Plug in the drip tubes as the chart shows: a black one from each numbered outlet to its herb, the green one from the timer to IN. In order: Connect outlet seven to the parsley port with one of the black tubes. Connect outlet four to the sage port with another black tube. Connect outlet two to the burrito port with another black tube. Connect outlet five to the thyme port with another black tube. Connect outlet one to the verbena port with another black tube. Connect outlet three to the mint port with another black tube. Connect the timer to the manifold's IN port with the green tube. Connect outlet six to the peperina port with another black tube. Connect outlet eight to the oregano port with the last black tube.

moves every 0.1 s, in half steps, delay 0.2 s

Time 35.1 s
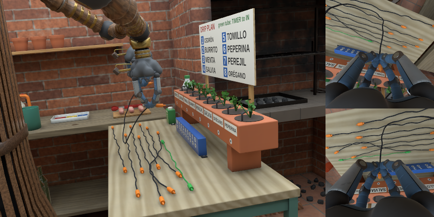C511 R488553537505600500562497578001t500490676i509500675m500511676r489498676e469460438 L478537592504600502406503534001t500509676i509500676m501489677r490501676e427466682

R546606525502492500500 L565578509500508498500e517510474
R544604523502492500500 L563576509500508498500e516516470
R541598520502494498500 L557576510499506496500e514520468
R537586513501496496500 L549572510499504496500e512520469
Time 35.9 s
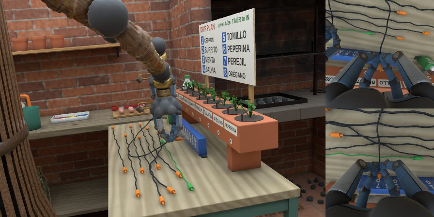C511 R506593546504600501552497585001t500490676i509501675m500511676r489498676e469476459 L503569595504600502410503544001t500509676i509500676m500489677r490501676e434472670

R500502498 Lt500479485i469500475m500533474r531499476
L496498501t500485490i476500483m500526481r524499483
Lt500490494i483500490m500519488r516499490
L498500500t500491495i485500491m500517490r514499491
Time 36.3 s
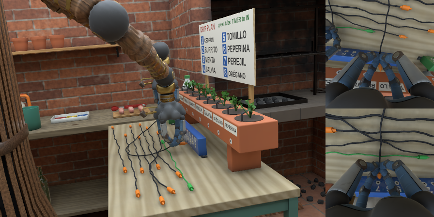C511 R508596546505600501552496585001t500490676i509501675m500511676r489498676e469477459 L504571596505600502410504544001t500509676i509500676m500489677r490501676e433473669

hold
Lt500488492i481500487m500522486r519499488
R500498498 L500500498t500501502i502500502m500498501r498499502
Lt500499502i499500502r496499502
